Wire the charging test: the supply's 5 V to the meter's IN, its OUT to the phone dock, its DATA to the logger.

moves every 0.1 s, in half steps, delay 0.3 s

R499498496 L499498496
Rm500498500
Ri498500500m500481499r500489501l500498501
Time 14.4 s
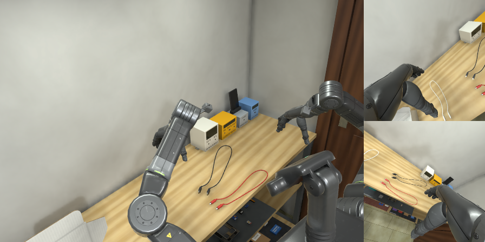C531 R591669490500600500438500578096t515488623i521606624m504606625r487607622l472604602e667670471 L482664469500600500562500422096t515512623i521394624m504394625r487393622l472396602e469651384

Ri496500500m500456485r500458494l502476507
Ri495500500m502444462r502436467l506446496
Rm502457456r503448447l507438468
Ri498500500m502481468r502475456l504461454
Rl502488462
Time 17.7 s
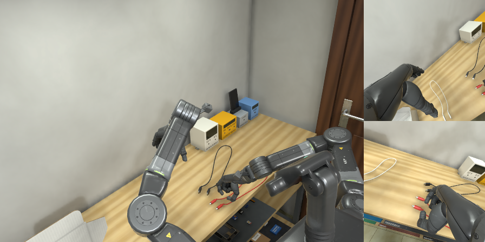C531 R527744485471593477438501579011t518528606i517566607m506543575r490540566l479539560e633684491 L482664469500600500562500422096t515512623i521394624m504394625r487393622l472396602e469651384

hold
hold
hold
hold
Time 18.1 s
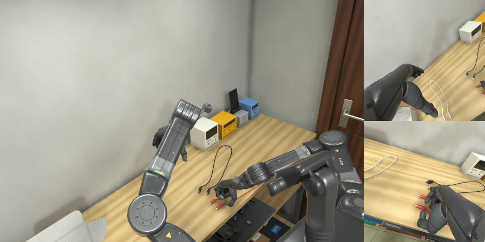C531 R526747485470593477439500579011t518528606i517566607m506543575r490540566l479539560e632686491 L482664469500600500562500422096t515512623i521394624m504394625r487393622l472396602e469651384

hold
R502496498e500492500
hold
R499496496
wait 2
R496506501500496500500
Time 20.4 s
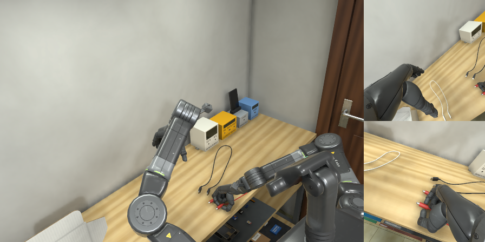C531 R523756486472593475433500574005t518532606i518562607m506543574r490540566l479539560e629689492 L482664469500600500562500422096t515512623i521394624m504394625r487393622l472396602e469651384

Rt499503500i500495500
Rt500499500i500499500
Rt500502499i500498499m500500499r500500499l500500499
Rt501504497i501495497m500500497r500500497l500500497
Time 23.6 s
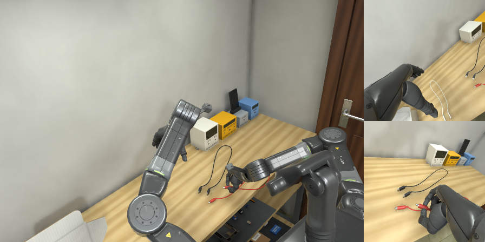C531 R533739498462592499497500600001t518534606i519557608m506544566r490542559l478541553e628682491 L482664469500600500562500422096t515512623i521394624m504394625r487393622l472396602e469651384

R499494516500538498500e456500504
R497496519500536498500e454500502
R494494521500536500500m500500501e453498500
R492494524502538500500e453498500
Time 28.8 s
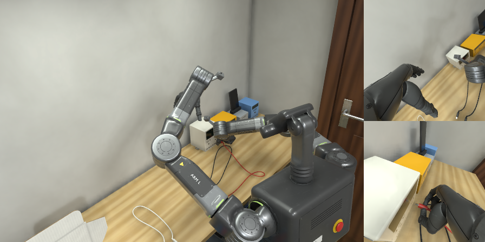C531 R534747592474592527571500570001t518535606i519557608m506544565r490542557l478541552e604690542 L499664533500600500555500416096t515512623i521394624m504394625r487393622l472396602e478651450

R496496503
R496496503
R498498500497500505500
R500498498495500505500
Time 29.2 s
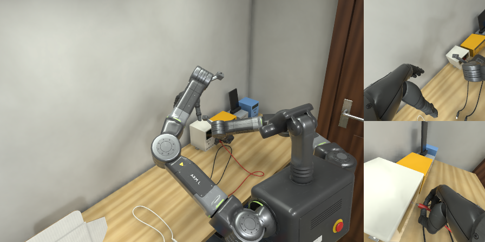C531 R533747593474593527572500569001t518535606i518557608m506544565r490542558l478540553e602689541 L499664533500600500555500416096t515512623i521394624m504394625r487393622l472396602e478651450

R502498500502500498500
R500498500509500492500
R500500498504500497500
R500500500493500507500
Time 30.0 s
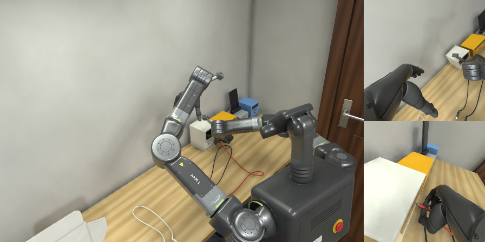C531 R532747594472592526572502569001t518535606i519557608m506544565r490542558l478540553e602690541 L499664533500600500555500416096t515512623i521394624m504394625r487393622l472396602e478651450

R498494502491498508500m500500501
R496496503496496499500t501504498i501496498
R492496501503500491500t501505498i501495498m500500499r500501499l501501499
R490496500508506490500t501506498m500501498r500501498
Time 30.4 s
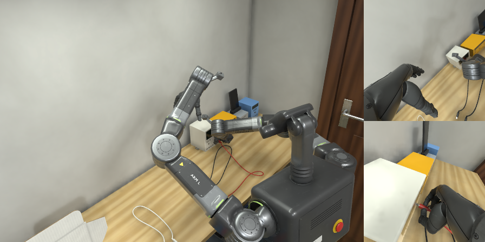C531 R532747594472593525572503570001t518535606i519557608m506544565r490542558l478540553e602690541 L499664533500600500555500416096t515512623i521394624m504394625r487393622l472396602e478651450

R494496499508504497500t501506497i501494497l500501498
R498498500503498504500t502507497i501493496m500501498
R500498500499498506500
Rr500500499
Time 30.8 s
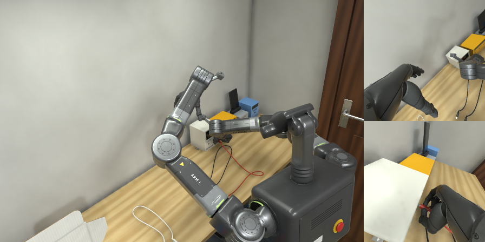C531 R531747595476593528573498568000t517535606i519557608m506545564r490543557l479541552e598690540 L499664533500600500555500416096t515512623i521394624m504394625r487393622l472396602e478651450

hold
hold
Rt502511495i502489494m500499501
Rt503515491i503485490
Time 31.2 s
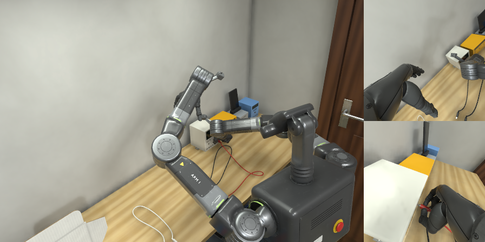C531 R531747595473592527572500569001t517535606i518557608m506545563r490543556l478542551e599690541 L499664533500600500555500416096t515512623i521394624m504394625r487393622l472396602e478651450

R496496501497500496500t503516491
R494496503495502495500i503484490
R490494504495502495500i503484490m500501499
R490494504495502495500
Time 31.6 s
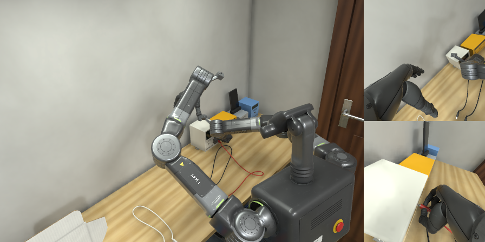C531 R531747595474593527573500569000t517536606i519557608m507544564r490543556l478542551e599690540 L499664533500600500555500416096t515512623i521394624m504394625r487393622l472396602e478651450

R490494504498500498500
R492496503502498502500
R493498505507496507500e507496503
R495500505512494510500e517496507
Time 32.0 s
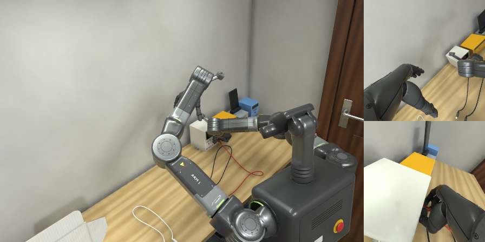C531 R530747595478595524574500568000t517536606i518557608m506545563r490543556l478542551e595690539 L499664533500600500555500416096t515512623i521394624m504394625r487393622l472396602e478651450

R495498505512494510500
R492498503508494509500
R490496504500498502500
R490494504495502495500
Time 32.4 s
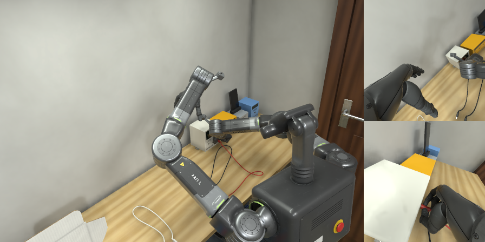C531 R530747596472592529572500570000t516536606i518557608m506545563r490543556l478542551e599690540 L499664533500600500555500416096t515512623i521394624m504394625r487393622l472396602e478651450

R489494504492504491500
R487492506493504493500
R487494506498500498500
R490496504503498504500
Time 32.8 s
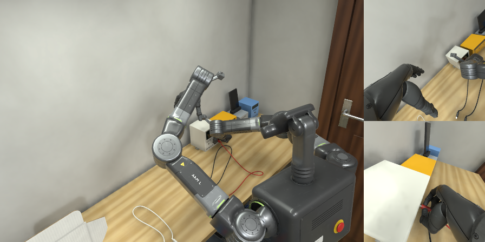C531 R530747596473592528572500569000t515536606i518557608m506545563r490543556l478542551e598690540 L499664533500600500555500416096t515512623i521394624m504394625r487393622l472396602e478651450

hold
hold
R492496501502498502500
Rt506515492
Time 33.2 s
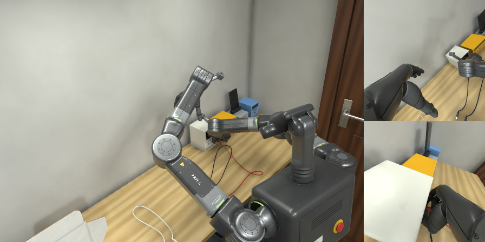C531 R529747597474593527573500569000t515536606i518557608m506545563r490543556l478542551e596690539 L499664533500600500555500416096t515512623i521394624m504394625r487393622l472396602e478651450

hold
hold
R496498499
R500498498
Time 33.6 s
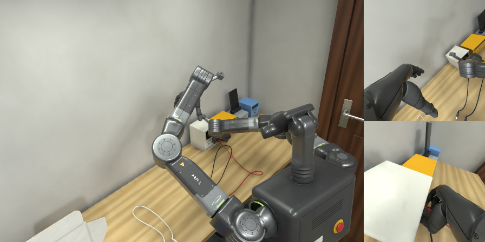C531 R529747597474592527572500569000t516536606i518557608m506545563r490543556l478542551e597690540 L499664533500600500555500416096t515512623i521394624m504394625r487393622l472396602e478651450

R502498498
R502498498
R502498498
Rt504512494i503488493
R500498498t501504498i501496498
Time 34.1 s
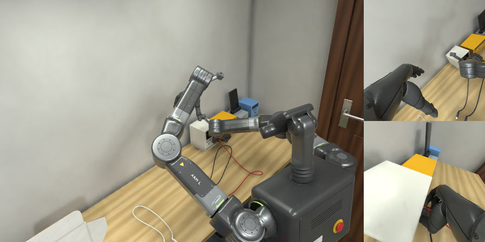C531 R529747597473592528572500569000t517536606i518557608m506545563r490543556l478542551e598690540 L499664533500600500555500416096t515512623i521394624m504394625r487393622l472396602e478651450

R498498498t500499500i500501500
hold
R498498498t500498501i500502500
R500494498t500497502i500502500
R500486498t500495501i500504500
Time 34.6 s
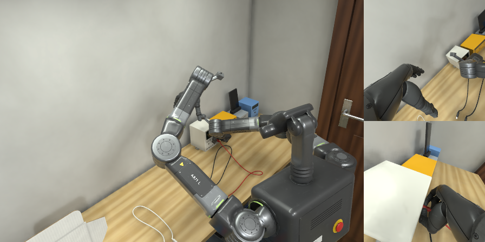C531 R529747597473592528572500570001t517536606i518557608m506545563r490543556l478542551e598690540 L499664533500600500555500416096t515512623i521394624m504394625r487393622l472396602e478651450

R503470495t500497500i499504500
R507454493t500500499m500499504r500498502l500499501
R514446487t500501499m500499506r500498506l501498505e515466504
R519448480i500500499r500500505l500499504
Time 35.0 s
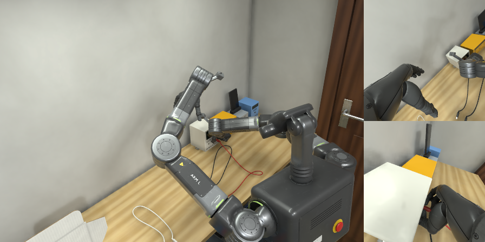C531 R529746597473592527572500570007t517531607i518561608m506545563r490543556l478542551e598690540 L499664533500600500555500416096t515512623i521394624m504394625r487393622l472396602e478651450

R517458481m500500506r500499503l500499503
R514474485t501500500m500500505r500500502l500500502
R507486493m500500502
Rm500500502r500500502l501500502
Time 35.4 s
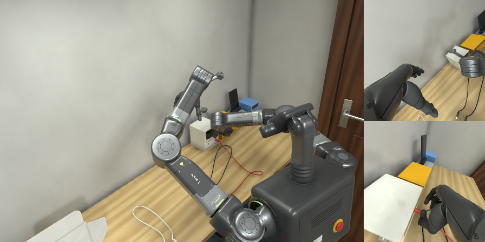C531 R532735594473592528572500570007t517532606i518563608m506544568r490541561l478540555e601683541 L499664533500600500555500416096t515512623i521394624m504394625r487393622l472396602e478650450

Rm500500502r500500502
Rr500500502l500500502
R499496494t500497500i500503500r500500502l500500502
R498492474500494500500m500500501
R493486448500488500500r500500502
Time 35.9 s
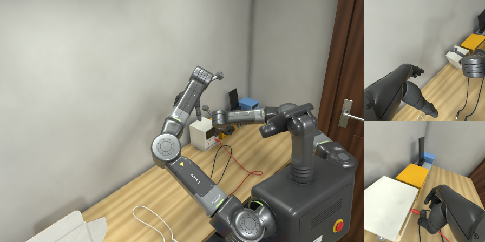C531 R533733593473592527572500570007t518532606i518563608m507544573r490541564l479540557e604682542 L499664533500600500555500416096t515512623i521394624m504394625r487393622l472396602e478651450

R490484420500480500500
R486482399500472500500
R487484389500468498500e519484503
R487488389500466498500e510482500
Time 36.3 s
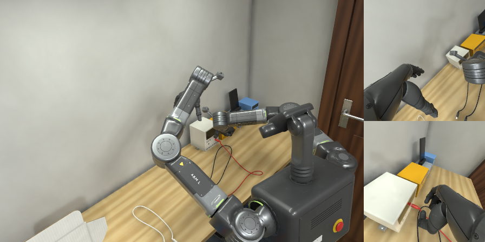C531 R532732586472592526568500573011t518529606i518566608m507544574r490541566l478540559e605681542 L499664533500600500555500416096t515512623i521394624m504394625r487393622l472396602e478651450

R487494389498464498500e504488499
R487494389498462500500e504492499
R487496389498462500500e498494498
R485498391500462500500e491494497
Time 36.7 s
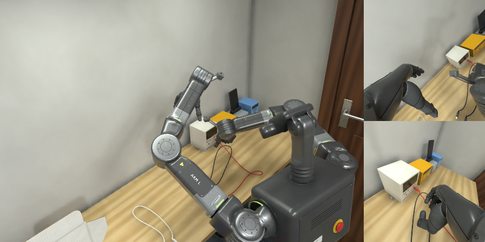C531 R529729563467592519549499587011t518529606i518566608m507544574r490541566l478540559e609678543 L499664533500600500555500416096t515512623i521394624m504394625r487393622l472396602e478651450

R486500397500460498500
R487502401500460498500
R488504407498460500500
R489508413498460500500
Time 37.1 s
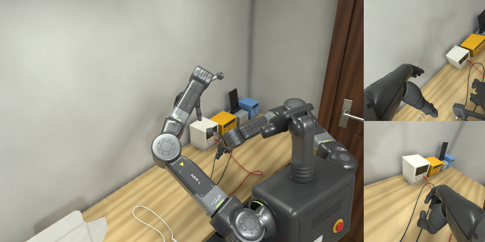C531 R525729538463593508520499598011t518529606i518566608m507544574r490541566l478540559e608676542 L499664533500600500555500416096t515512623i521394624m504394625r487393622l472396602e478651450

R490510419500460500500e485502496
R488510421500460500500e485498496
R489514425500460500500
R490516431500462500500
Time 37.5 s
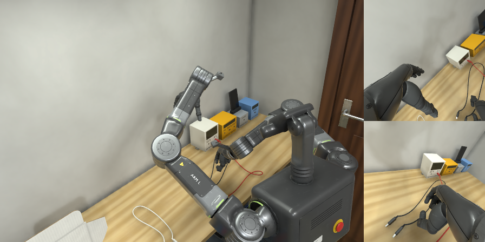C531 R523730521462593498495500600011t518529606i518566608m507544574r490541566l478540559e606677542 L499664533500600500555500416096t515512623i521394624m504394625r487393622l472396602e478651450

R493522438498462500500
R494526442498460500500
R495536448500460500500e498520502
R494544454500462500500e498522502
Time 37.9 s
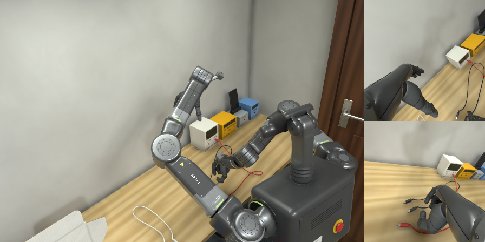C531 R521734506465593488467499595011t518529606i518566608m507544574r490541566l478540559e603678541 L499664533500600500555500416096t515512623i521394624m504394625r487393622l472396602e478651450

R497548470500474500500
R499544484500488500500
R501528492500496500500
hold
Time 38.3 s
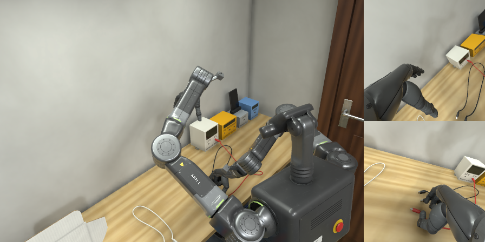C531 R519742495470593479443500582011t518529606i518566608m507544574r490541566l478540559e602682541 L499664533500600500555500416096t515512623i521394624m504394625r487393622l472396602e478651450

hold
R502498500
R500500500
R494514501500498500500
R490526502
R490532502498496500500
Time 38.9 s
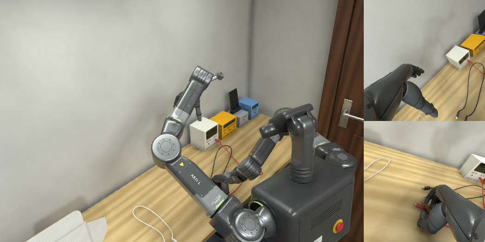C531 R519747494470593478440500580011t518529606i518566608m507544574r490541566l478540559e601687541 L499664533500600500555500416096t515512623i521394624m504394625r487393622l472396602e478651450

R490530504
R494524501e498512498
R498514500
R502506498
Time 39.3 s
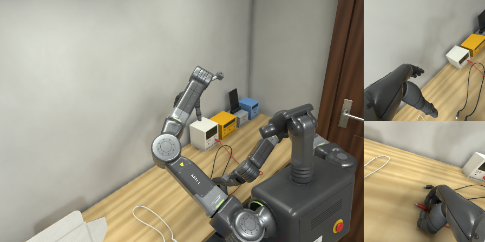C531 R517752494471593477439500579011t518529606i518566608m507544574r490541566l478540559e600690541 L499664533500600500555500416096t515512623i521394624m504394625r487393622l472396602e478651450

R502504498
hold
Rt500502500i500498500
Rt500505500i500495500
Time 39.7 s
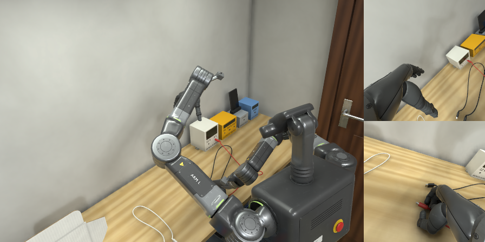C531 R517756495471593476438500579011t518529606i518566608m507544574r490541566l478540559e600692541 L499664533500600500555500416096t515512623i521394624m504394625r487393622l472396602e478651450

hold
Ri500496500
Ri500496500
Ri500496501
Rt499502501i500496501
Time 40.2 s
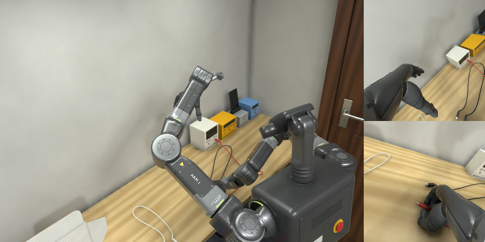C531 R516756495470593477438500579005t518533606i518561607m507544574r490541566l478540559e600692541 L499664533500600500555500416096t515512623i521394624m504394625r487393622l472396602e478651450

Rt499503500i500498500
R502502498t500500499r500500499
Rt500503498i501497498m500500498r500500498l501500499
Rt500505497i501494497m500500497r500500497l501500497
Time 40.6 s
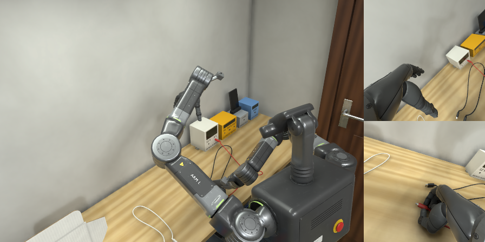C531 R516756495470593477439500579002t518534607i518558608m507544574r490541566l478540559e600692541 L499664533500600500555500416096t515512623i521394624m504394625r487393622l472396602e478651450

Rm500500497r500500497
Rt501506498i501494498m500500497r500500497
Rm500500497r500500497l500500498
Rm500500497l500500498
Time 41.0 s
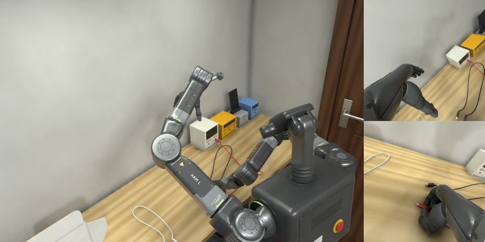C531 R516756495470593477438500579001t518535605i519557607m507544572r490541564l479540557e600692541 L499664533500600500555500416096t515512623i521394624m504394625r487393622l472396602e478651450

Rm500500497r500500497l500500498
Rt500506497i501494497m500500497l500501498
R502500498m500500497r499500497l500501498
R509498503
R518496509m500500497r500501498l500501498
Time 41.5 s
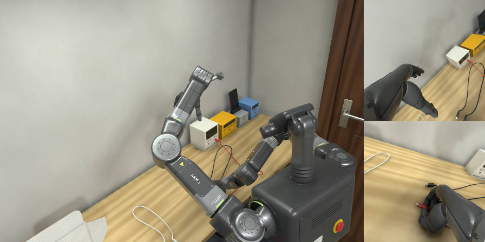C531 R516756495470593477439500579000t518535606i519557607m507544568r491541560l479540554e600692541 L499664533500600500555500416096t515512623i521394624m504394625r487393622l472396602e478651450

R525494518t501505498i501495498
R530490523t500503499i500497499m500501498
R528484522t500502499i500498499m500501500r499501500
R523476516m500500502l500500501e532478507
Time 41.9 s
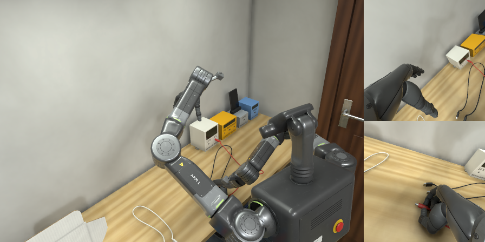C531 R519756497471593476438501579000t518535606i519557607m507544564r490541557l478541552e604692542 L499664533500600500555500416096t515512623i521394624m504394625r487393622l472396602e478651450

R516460511500504500500t501502499r500501501e521466504
R514444510500512500500r500500501e513460502
R520438519500524500500e513462502
R529444529500534500500e516466501
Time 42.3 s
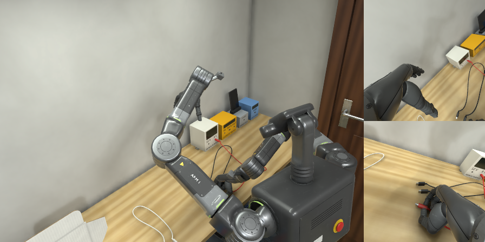C531 R524751501470593477439501579001t518535606i518557608m507544565r490542557l478542552e611688544 L499664533500600500555500416096t515512623i521394624m504394625r487393622l472396602e478651450

R539454540500538500500t500504499i501496499m500500501l501499501e524472500
R543462549502540500500i501496498m499500500
R546472557502540498500t500505498i501495498m500500499r500501499l500500499
R547480561500540500500t501506497i501495497m500500498r500501498
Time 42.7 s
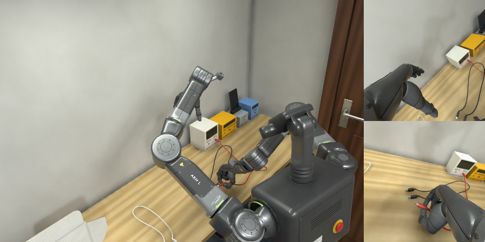C531 R528741506466592482455501589001t518535606i518557608m507544565r490542558l478541552e613682544 L499664533500600500555500416096t515512623i521394624m504394625r487393622l472396602e478651450

R548484567500540500500i501494497e549492504
R549488573500538500500i501495497m500501498e546492498
R548492577500538498500t500503499i500497499m500501499e546496498
R547496581500540498500m500500501r500500501e544502498
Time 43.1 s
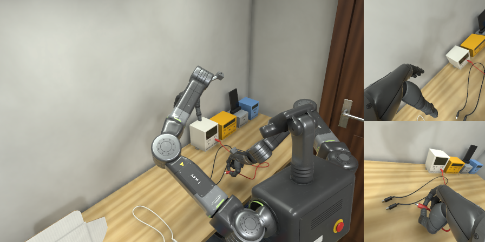C531 R538735519462592493482500598000t518535606i519557608m507544564r490543557l478541552e621679544 L499664533500600500555500416096t515512623i521394624m504394625r487393622l472396602e478651450

R542500588502540500500l501500501e542504499
R540504592502540500500m500499502e536506498
R537508597500540500500r500500501e528510497
R532510600500538500500e522510498
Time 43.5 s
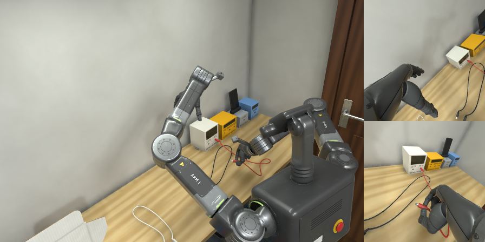C531 R548734536462593503510501599001t518535606i518557608m507545564r490543557l478541552e631678544 L499664533500600500555500416096t515512623i521394624m504394625r487393622l472396602e478651450

R526514601502538498500m500500501e506512501
R520516604502538498500t501504498i501496497e496512503
R510520606500536500500t501505498i501495497m500501499r500500499e480514503
R502522603500534500500m500501498r500500498l500500499e470516505
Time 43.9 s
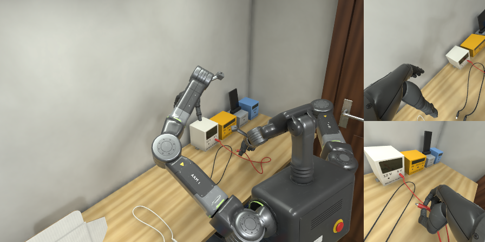C531 R555737557465593513537501593001t518535606i518557608m507544565r490542558l479541552e638680544 L499664533500600500555500416096t515512623i521394624m504394625r487393622l472396602e478651450

R493524603502532500500t501506497i501494497e452516506
R486526604502530500500t500507497e436516505
R473522600502526500500m500500499r500501499
R464520587502518500500i501493497
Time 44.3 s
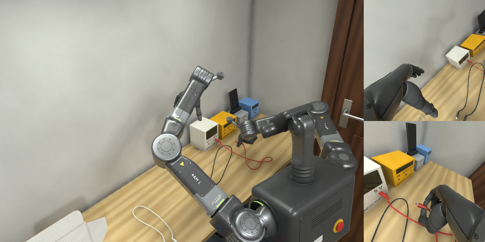C531 R558742580470593521560501580001t518535606i519557608m507545564r490542557l478541552e635683544 L499664533500600500555500416096t515512623i521394624m504394625r487393622l472396602e478651450

R463516567502510502500t501507497
R468506548
R480500524
hold
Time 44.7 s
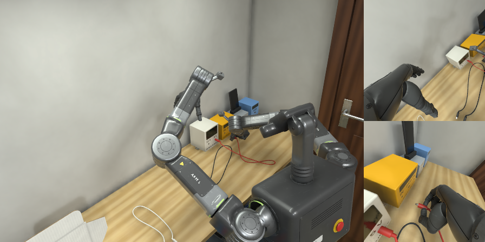C531 R553747601474593526572501569000t518535606i518556608m507545563r490543556l478541551e621687545 L499664533500600500555500416096t515512623i521394624m504394625r487393622l472396602e478651450

Rt501506497i501494496l500501499
Rt501503499i501496498
R498498498i501497498m500500501r500499501l500500501
R492496501502498500500m500499502l501499502
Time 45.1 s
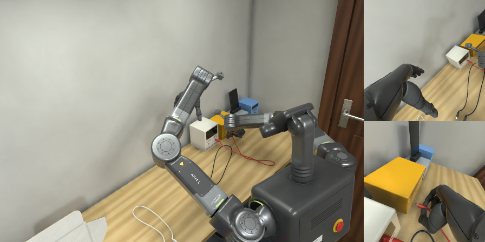C531 R549748606474593527573501569000t518535606i518556608m507545563r490543556l478541551e615689544 L499664533500600500555500416096t515512623i521394624m504394625r487393622l472396602e478651450

R487494506502496500500r500499502
R489494506500496500500m500499502
R494496503
R496496501
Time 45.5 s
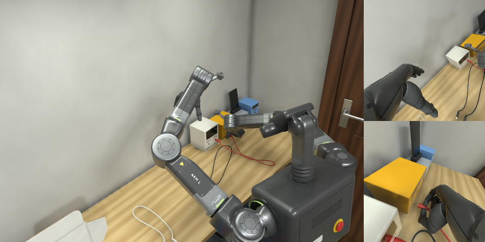C531 R548747606474593527572500570001t518535607i519557608m507544564r490542557l478541552e613689544 L499664533500600500555500416096t515512623i521394624m504394625r487393622l472396602e478651450

R496496501
R498498500497500505500
hold
R500498500502500498500
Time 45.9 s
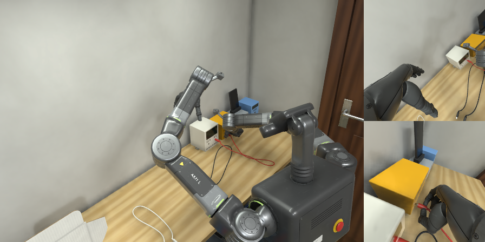C531 R547747607473593526571501570000t518535607i519557608m507544566r490542558l479541553e612689544 L499664533500600500555500416096t515512623i521394624m504394625r487393622l472396602e478651450

R498498500508500490500
R498498500504500497500
R498498498495500507500t501504498e502496502
R500498500498500502500i500496498
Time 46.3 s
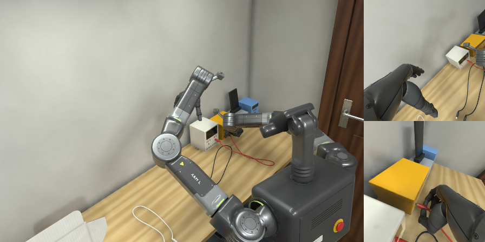C531 R547747608474593527571499570000t518535607i519557608m507544566r490542558l479541553e611689544 L499664533500600500555500416096t515512623i521394624m504394625r487393622l472396602e478651450

R500498500507500495500t501505498i500495498m500501499r499500499l500500499
R498496498502500498500t501506497i501494497m500501498r499501498
R496494499491500508500t501507497l500501499
R496492503489498506500i501493496
